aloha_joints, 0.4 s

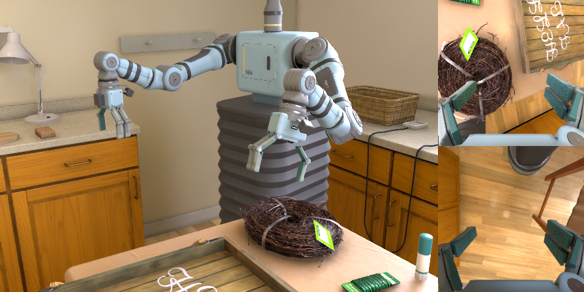R joints 69 0 46 0 -115 0, 553 -212 183, 0 0 -100, 0 100 0, 120. L joints 35 41 98 -139 110 74, 472 406 180, 38 3 -93, 87 -36 34, 120. Torso joints 489. Camera 1255 1063 567, -65 -71 -29, -73 68 -2
[0.619, 0.713, 1.715, -2.428, 1.912, 1.289, 1.00, 1.211, -0.001, 0.801, -0.002, -2.010, 0.000, 1.00, 0.489]

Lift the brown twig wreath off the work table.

[0.576, 0.529, 1.629, -2.640, 1.933, 1.340, 1.00, 1.211, -0.001, 0.800, -0.001, -2.012, 0.001, 1.00, 0.489]
